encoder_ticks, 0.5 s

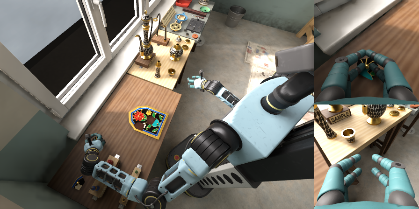R joints -19 6 -23 128 -31 -65 127, 451 -168 69, 77 -15 -62, -20 -98 -1, 23, tips 19 -20 131, 19 20 131, -19 20 131, -19 -20 131. L joints -11 45 25 76 87 -56 30, 477 546 34, 72 -24 -66, -31 -95 0, 0, tips 19 5 131, 19 -8 131, -19 -10 132, -19 14 131. Torso joints 613. Base. Camera 99 456 869, 37 -34 -87, -60 -80 6
1836,2121,1782,3508,1694,1305,3496,23,19,-20,131,19,20,131,-19,20,131,-19,-20,131,1922,2564,2331,2907,3035,1412,2387,0,19,5,131,19,-8,131,-19,-10,132,-19,14,131,613,0,0,2048

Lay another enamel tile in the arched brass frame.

1836,2121,1783,3509,1694,1305,3496,23,19,-20,131,19,19,131,-19,20,131,-19,-20,131,1908,2571,2343,2933,3031,1406,2412,0,19,1,130,19,-4,129,-19,-3,129,-19,8,130,613,0,0,2048
